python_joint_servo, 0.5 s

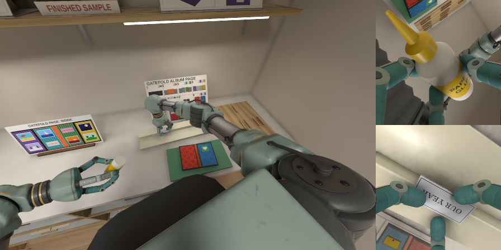R joints 67 11 -77 46 95 -100 -14, 619 -145 43, -1 -8 -100, 19 98 -8, 34, tips 0 -23 132, 24 13 133, -21 12 133. L joints 12 37 -6 126 128 -92 -115, 359 108 256, 4 -94 -34, 99 0 12, 35, tips 0 34 146, 18 -11 144, -17 -13 144. Torso joints 494. Base. Head -29 49. Camera 94 -35 686, 58 -32 -75, -48 -88 0
right.servo_j([1.163, 0.189, -1.343, 0.799, 1.651, -1.738, -0.239])
right.gripper.move(0.034)
right.move_thumb(0.000, -0.023, 0.132)
right.move_index(0.024, 0.013, 0.133)
right.move_middle(-0.021, 0.012, 0.133)
left.servo_j([0.202, 0.642, -0.107, 2.203, 2.238, -1.597, -2.000])
left.gripper.move(0.035)
left.move_thumb(0.000, 0.034, 0.146)
left.move_index(0.018, -0.011, 0.144)
left.move_middle(-0.017, -0.013, 0.144)
torso.move(0.494)
base.move(0.000, 0.000, 0.000)
head.move(-0.498, 0.850)

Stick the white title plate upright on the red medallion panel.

right.servo_j([1.161, 0.186, -1.344, 0.788, 1.648, -1.736, -0.245])
right.gripper.move(0.029)
right.move_thumb(0.000, -0.024, 0.131)
right.move_index(0.020, 0.012, 0.131)
right.move_middle(-0.017, 0.010, 0.131)
left.servo_j([0.203, 0.642, -0.107, 2.204, 2.238, -1.597, -1.999])
left.gripper.move(0.020)
left.move_thumb(0.000, 0.004, 0.133)
left.move_index(0.014, 0.005, 0.139)
left.move_middle(-0.010, 0.008, 0.136)
